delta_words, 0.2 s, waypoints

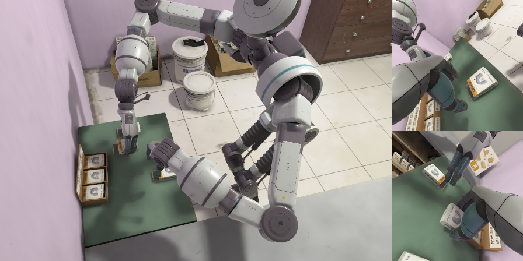R -269 1163 955, -23 97 -6, 25 0 -97, 62, tips 21 17 153, 30 99 155, 6 99 155. L -141 1152 831, -25 97 -7, 25 0 -97, 78, tips 22 -9 153, 29 -107 155, 6 -107 154. Base. Camera 2036, 2 74 67, 100 -3 0

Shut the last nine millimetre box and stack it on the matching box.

R left 61 up 47 near 136 cw 3 tipleft 4 close 15t500513499i500493500m499494500 L right 50 down 2 away 19 ccw 1 open 1t500500500i500500500m500500500 B500500500
